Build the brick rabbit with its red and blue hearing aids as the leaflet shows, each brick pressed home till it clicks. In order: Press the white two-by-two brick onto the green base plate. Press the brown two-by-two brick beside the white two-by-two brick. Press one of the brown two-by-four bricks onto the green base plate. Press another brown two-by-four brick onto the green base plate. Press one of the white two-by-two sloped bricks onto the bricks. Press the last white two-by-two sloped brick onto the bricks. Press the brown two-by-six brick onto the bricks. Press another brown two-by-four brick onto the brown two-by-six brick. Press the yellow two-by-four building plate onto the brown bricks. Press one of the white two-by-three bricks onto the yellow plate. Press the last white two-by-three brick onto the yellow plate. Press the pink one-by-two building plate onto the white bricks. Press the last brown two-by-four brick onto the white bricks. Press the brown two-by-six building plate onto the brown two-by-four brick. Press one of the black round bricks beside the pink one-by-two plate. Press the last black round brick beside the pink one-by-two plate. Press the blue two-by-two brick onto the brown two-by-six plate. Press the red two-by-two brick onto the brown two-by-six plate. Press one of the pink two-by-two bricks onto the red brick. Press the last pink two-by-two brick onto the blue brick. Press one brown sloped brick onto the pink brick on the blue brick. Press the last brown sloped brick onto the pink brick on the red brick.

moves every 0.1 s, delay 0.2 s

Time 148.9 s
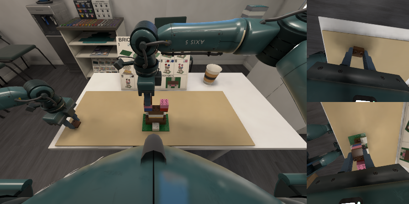C549 R496580322499600499500501600031e571522314 L408617319501600500511500599030e369538259 E500549

hold
R502503499
R502501498
R503501499
R502501501
R502501502
R501501503
R500501503
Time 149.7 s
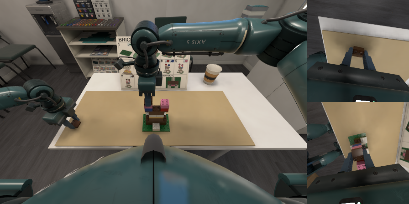C549 R496580322499600499500501600031e571522314 L408617319501600500511500599030e369538259 E500549

R499501502
R499501500501500500500
R500502499
R500502498
R500502498
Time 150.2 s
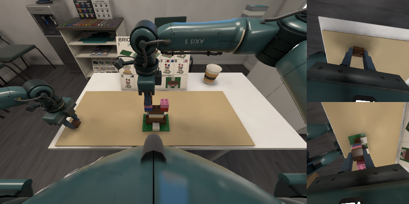C549 R496580322500600499500501600031e571522314 L408617319501600500511500599030e369538259 E500549

R500505499
R501509500
R501512501
R501515501
hold
